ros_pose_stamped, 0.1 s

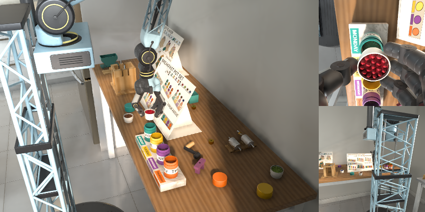R 391 4 187, 1 0 -100, 100 6 1, 46, tips 0 -33 175, 30 26 177, 0 36 179, -30 26 177. Base. Camera 157 -1294 969, 18 85 -50, 97 -23 -3
pose: {position: {x: 0.3914, y: 0.0042, z: 0.1875}, orientation: {x: 0.687, y: 0.726, z: 0.004, w: 0.004}}
gripper: {position: 0.0459}
thumb: {thumb_x: 0.0000, thumb_y: -0.0329, thumb_z: 0.1753}
index: {index_x: 0.0303, index_y: 0.0256, index_z: 0.1770}
middle: {middle_x: 0.0000, middle_y: 0.0363, middle_z: 0.1788}
ring: {ring_x: -0.0303, ring_y: 0.0257, ring_z: 0.1770}
base: {forward: 0.0000, left: 0.0000, turn_left: 0.000}

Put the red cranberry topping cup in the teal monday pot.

pose: {position: {x: 0.3915, y: 0.0042, z: 0.1874}, orientation: {x: 0.687, y: 0.726, z: 0.008, w: 0.003}}
gripper: {position: 0.0310}
thumb: {thumb_x: 0.0000, thumb_y: -0.0253, thumb_z: 0.1734}
index: {index_x: 0.0303, index_y: 0.0259, index_z: 0.1771}
middle: {middle_x: 0.0000, middle_y: 0.0241, middle_z: 0.1764}
ring: {ring_x: -0.0303, ring_y: 0.0265, ring_z: 0.1771}
base: {forward: 0.0001, left: 0.0000, turn_left: 0.000}
